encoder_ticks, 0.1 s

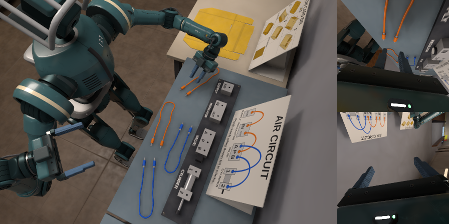R joints 2 45 63 140 -61 81 -3, 288 -286 1266, 66 74 -13, -74 67 5, 110. L joints 40 49 -34 90 -84 102 -86, 425 251 945, -26 -53 -80, 90 -44 0, 32. Torso joints 437. Base. Camera 604 -342 1836, -22 38 -90, 91 41 -5
2065,2559,2767,3639,1350,2974,2009,110,2505,2607,1657,3069,1098,3208,1067,32,437,0,0,2048

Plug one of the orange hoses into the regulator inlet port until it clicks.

2065,2559,2767,3639,1351,2975,2008,110,2489,2603,1648,3069,1083,3191,1056,32,437,0,0,2048
